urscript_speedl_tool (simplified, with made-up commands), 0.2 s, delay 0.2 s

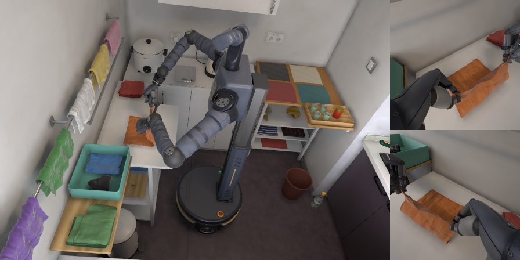R -167 1228 1351, 19 91 -38, -97 13 -18, 0, tips 15 40 126, 16 52 126, 6 45 63, -10 43 56, -22 42 51. L -171 1227 1141, 20 91 36, 97 -13 -22, 0, tips 15 -37 125, 17 -51 126, 6 -45 63, -10 -43 56, -22 -42 51. Base. Camera 1370, 7 73 68, 100 -9 0

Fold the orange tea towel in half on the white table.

right: speedl(in_tool([-0.039, 0.105, 0.039, 0.35, 0.07, 0.15]), a=5)
right: rq_move(255)
right: set_thumb([0.000, 0.001, 0.000])
right: set_index([0.000, -0.004, 0.000])
right: set_middle([0.000, 0.000, 0.000])
right: set_ring([0.000, 0.000, 0.000])
right: set_little([0.000, 0.000, 0.000])
left: speedl(in_tool([-0.036, -0.101, 0.044, -0.36, 0.10, -0.14]), a=5)
left: rq_move(255)
left: set_thumb([0.005, -0.006, 0.000])
left: set_index([0.005, 0.010, -0.004])
left: set_middle([0.000, 0.000, 0.000])
left: set_ring([0.000, 0.000, 0.000])
left: set_little([0.000, 0.000, 0.000])
set_base([0.000, 0.000, 0.00])
